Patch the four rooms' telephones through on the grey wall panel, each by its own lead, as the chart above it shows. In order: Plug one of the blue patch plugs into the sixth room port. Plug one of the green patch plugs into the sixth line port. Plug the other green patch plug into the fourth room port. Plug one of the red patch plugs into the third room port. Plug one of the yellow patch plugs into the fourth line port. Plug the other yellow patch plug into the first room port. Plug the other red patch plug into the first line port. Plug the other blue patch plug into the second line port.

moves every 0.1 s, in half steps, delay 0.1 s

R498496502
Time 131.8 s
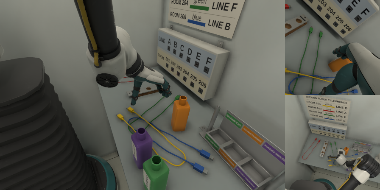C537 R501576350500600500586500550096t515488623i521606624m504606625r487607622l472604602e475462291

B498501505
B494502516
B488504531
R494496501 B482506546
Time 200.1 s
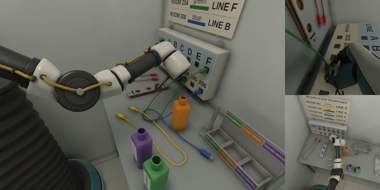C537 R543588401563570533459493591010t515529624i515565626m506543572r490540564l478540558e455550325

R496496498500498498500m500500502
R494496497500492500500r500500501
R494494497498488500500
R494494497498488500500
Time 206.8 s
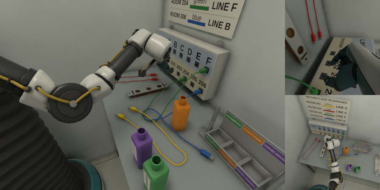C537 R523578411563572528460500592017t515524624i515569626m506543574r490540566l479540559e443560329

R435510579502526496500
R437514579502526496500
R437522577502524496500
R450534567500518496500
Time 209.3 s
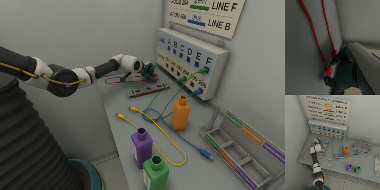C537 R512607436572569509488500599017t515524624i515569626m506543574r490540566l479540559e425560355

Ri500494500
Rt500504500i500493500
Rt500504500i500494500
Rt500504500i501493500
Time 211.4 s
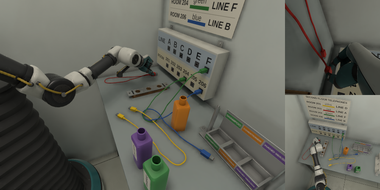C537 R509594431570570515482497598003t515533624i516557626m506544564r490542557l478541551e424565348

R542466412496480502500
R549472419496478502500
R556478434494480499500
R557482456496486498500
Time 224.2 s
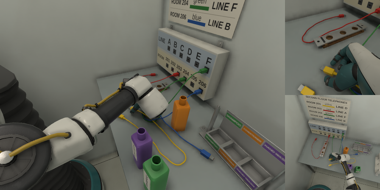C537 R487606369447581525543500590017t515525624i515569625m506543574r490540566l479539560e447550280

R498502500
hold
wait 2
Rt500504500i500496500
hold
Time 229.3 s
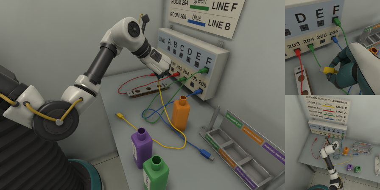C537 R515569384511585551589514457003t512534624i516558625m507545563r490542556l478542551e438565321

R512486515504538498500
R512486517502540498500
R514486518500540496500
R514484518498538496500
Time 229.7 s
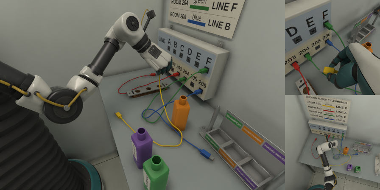C537 R519567387524584549576515437003t512534624i516558625m507545563r490542556l478542551e437564331

R514484518498538496500
R514482520497538494500
R514484520495538491500
R514482520493536491500
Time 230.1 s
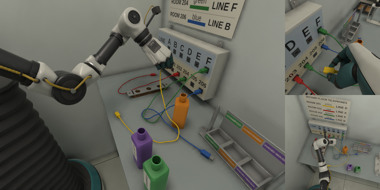C537 R523565390539583539556512418003t512534624i516558625m507545563r490542556l478542551e436559346

R514482520491532491500
R510484515491524491500
R505488511493516491500
R502492504497508494500
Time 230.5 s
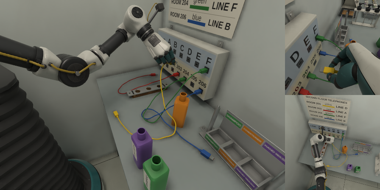C537 R527562394552582523536503407003t512534624i516558625m507545563r490542556l478542551e436551357

hold
R498494500
hold
hold
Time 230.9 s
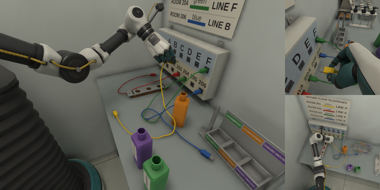C537 R528561395555581520533501406003t512534624i516558625m507545563r490542556l478542551e436549359

hold
hold
R496496498
R494496497
hold
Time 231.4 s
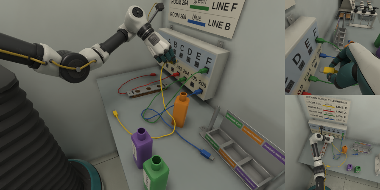C537 R527561394555581520533501406003t512534623i516558625m507545563r490542556l478542551e436550359

hold
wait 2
R496496502
R493496507t508529487r500501500 B501500497
R486496513500498500500 B502499493
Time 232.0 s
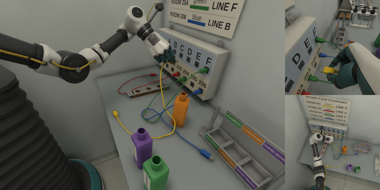C537 R527561395555581520533501406003t512534623i516558625m507545563r490542556l478542551e436550359

R482496520500496500500 B504498490
R477496526500494500500 B505498487
R475496534500492500500 B506498484
R469496538500492500500 B507498482
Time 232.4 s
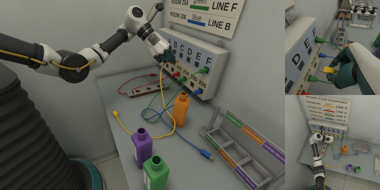C537 R527561394555581520533501406003t513534623i516558625m507545563r490543556l478542551e436550360

R465496540500492500500 B507497480
R464496542500492500500 B507497479
R464496541500492500500 B508497478
R465496539500492500500 B508497479
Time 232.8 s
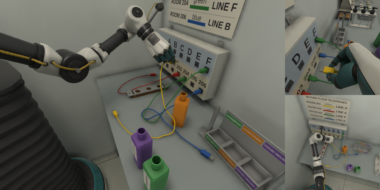C537 R527561394555581520533501406003t513534623i516558625m507545563r490543556l478542551e435550360

R468496540500492500500 B507497481
R470496536500492500500 B506497482
R473496531500492500500 B506498485
R477496523 B505499488
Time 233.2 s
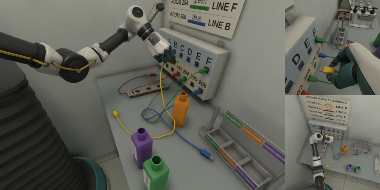C537 R528561394554582520533501405003t513534623i516558625m507545563r490543556l478542551e435550361

R483496519500496500500 B503499491
R489496511 B502499494
hold
hold
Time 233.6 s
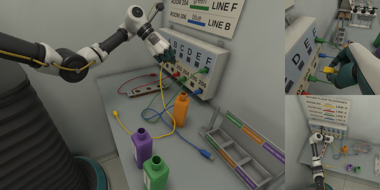C537 R527561394554582520533501406003t513534623i516558625m507545563r490543556l478542551e434550362

R496496500
hold
hold
hold
hold
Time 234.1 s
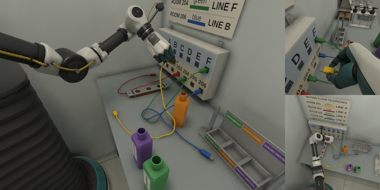C537 R527561394554582520533501406003t513534623i516558625m507545563r490543556l478542551e434550362

Rt506528488
hold
R498496500
R508498505
R523498511
R535498516
R539500517
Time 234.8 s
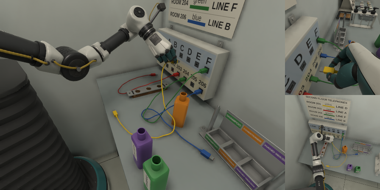C537 R531562396554582520533501406003t513534623i516558625m507545563r490543556l478542551e438546363

R535500516
R527500512502498498500
R513498507
hold
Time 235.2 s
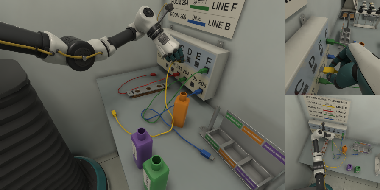C537 R538563399555581520533501406003t513534624i516558625m507545563r490543556l478542551e442540364

hold
hold
hold
R498496500
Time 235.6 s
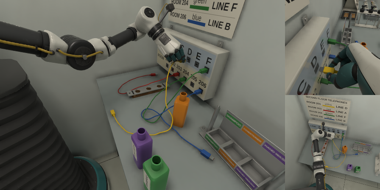C537 R538563399555581521534501406003t513534624i516558625m507545563r490543556l478542551e442540364

hold
hold
hold
hold
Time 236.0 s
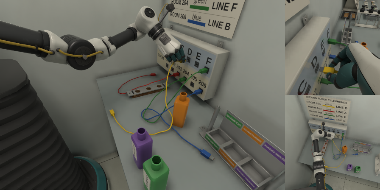C537 R539563399555581521534501406003t513534624i516558625m507545563r490543556l478542551e442540364

hold
hold
hold
hold
R498496502500504500500
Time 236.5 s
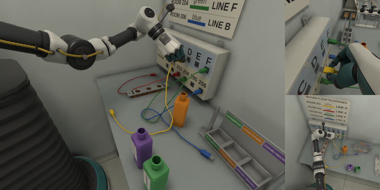C537 R539563399555581521534501406003t513534624i516558625m507545563r490543556l478542551e442540364

R500496506504512502500
R502496506504512502500
R504496504t505528488
R504496502
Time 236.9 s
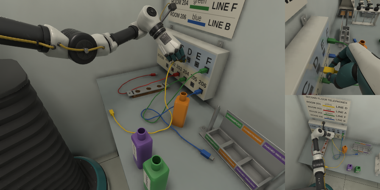C537 R540563400555581519527503404003t513534623i516558625m507545563r490543556l478542551e444535366

R504494502
R504494502
R504496504
R506498504
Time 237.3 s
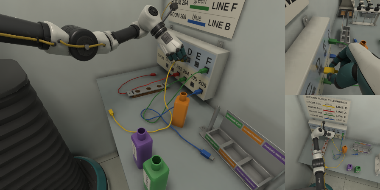C537 R541562400555581519527503404002t511535623i516559625m507545563r490543556l478542551e445533367

R506498506
R508498505
R498498500
hold
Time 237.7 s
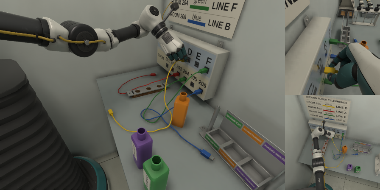C537 R541562400555581519527504404002t511535623i516559625m507545563r490543556l478542551e446531367

hold
hold
hold
hold
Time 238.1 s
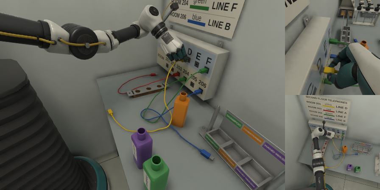C537 R541562400555581519527503404002t511535623i516559625m507545563r490543556l478542551e445532367

hold
R500498504
R502498504
R502496504
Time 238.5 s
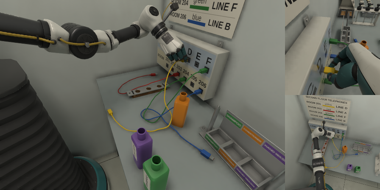C537 R541562401555581518527503404002t511535623i516559625m507545563r490543556l478542551e446532367

R504498504t508528488
hold
hold
R504498504
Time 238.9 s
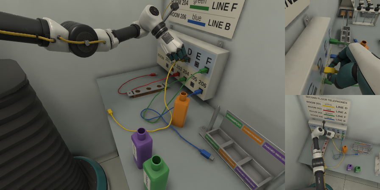C537 R541562401555581518527503404002t511535623i516559625m507545563r490543556l478542551e446531367

hold
hold
hold
R502496502
hold
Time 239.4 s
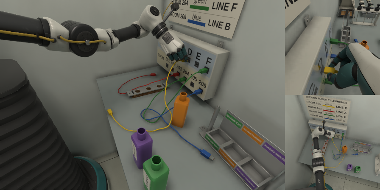C537 R542562401555581519527503404002t511535623i516559625m507545563r490543556l478542551e446530367

hold
R506496506
R509496507
R511496507
R511498507t510527488
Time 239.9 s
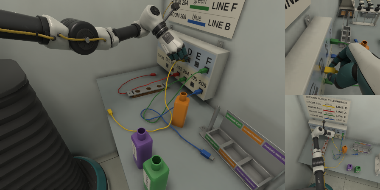C537 R542562401555582518527503404002t511535623i516559625m507545563r490543556l478542551e447528368

R511498509
R513498511
Rt507527488
R513498509
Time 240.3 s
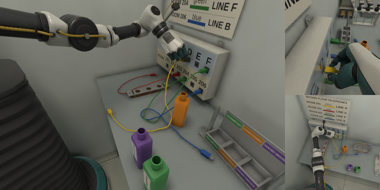C537 R542562401555582518527503404002t511536623i516560626m507545563r490543556l478542551e447526368

R515498509
R515498507
R513496507
R513496507
